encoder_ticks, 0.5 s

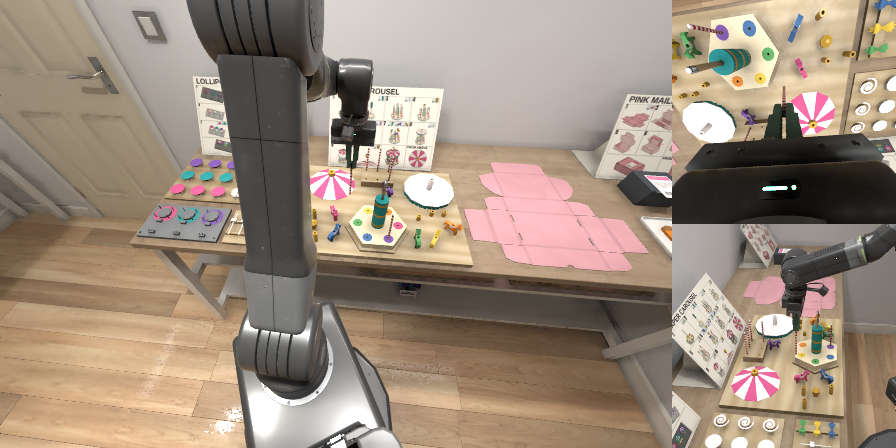R joints 31 29 82 0 68 -1, 444 -304 226, 0 0 -100, 50 87 0, 5. Torso joints 428. Camera -98 -31 685, 59 -24 -77, -38 -92 0
2396,2380,2983,2048,2826,2040,5,428

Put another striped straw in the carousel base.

2481,2278,3167,2049,2747,1956,6,428
